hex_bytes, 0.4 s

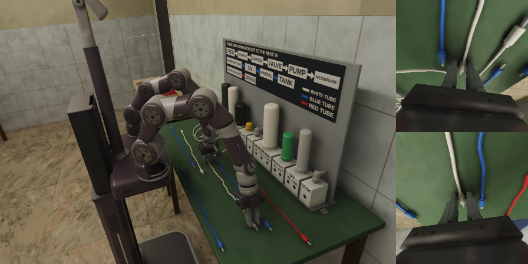R 145 740 674, 9 96 -27, 94 0 33, 22. L -11 740 1115, -11 95 28, -94 -1 -34, 23. Base. Camera 759, -4 46 89, 100 9 0

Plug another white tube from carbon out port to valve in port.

80F7FB829800800800C4980C7FE82A800800800C23800800800
